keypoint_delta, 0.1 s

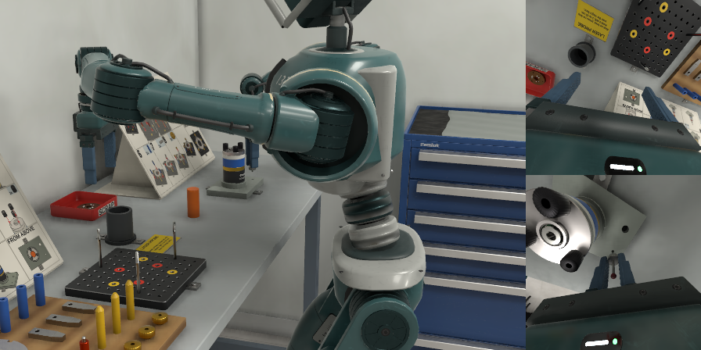R -26 506 1852, 0 100 1, -41 -1 91, 18. L -317 383 1343, 0 100 0, -10 0 -99, 110. Base. Camera 570, 0 28 96, 100 -1 0

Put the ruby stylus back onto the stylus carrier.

R499465501500500518503500479
